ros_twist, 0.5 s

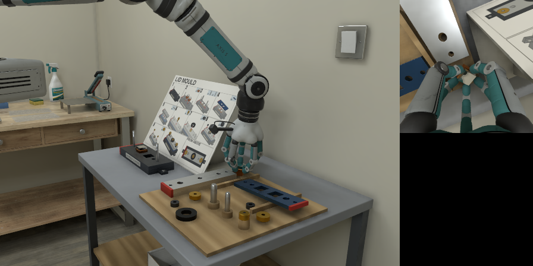R 603 -383 39, 8 15 -99, 98 -20 5, 32, tips 0 -23 147, 23 -8 147, 14 20 147, -15 20 146, -24 -8 147. Base. Camera -347 -787 413, 84 48 -26, 50 -87 1

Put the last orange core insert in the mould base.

twist: {linear: {x: 0.000, y: 0.000, z: 0.000}, angular: {x: 0.00, y: 0.00, z: 0.00}}
gripper: {position: 0.011}
thumb: {thumb_x: 0.000, thumb_y: 0.014, thumb_z: -0.007}
index: {index_x: -0.018, index_y: 0.006, index_z: -0.008}
middle: {middle_x: -0.011, middle_y: -0.015, middle_z: -0.008}
ring: {ring_x: 0.011, ring_y: -0.013, ring_z: -0.008}
little: {little_x: 0.015, little_y: 0.005, little_z: -0.009}
cmd_vel: {linear: {x: 0.000, y: 0.000}, angular: {z: 0.000}}
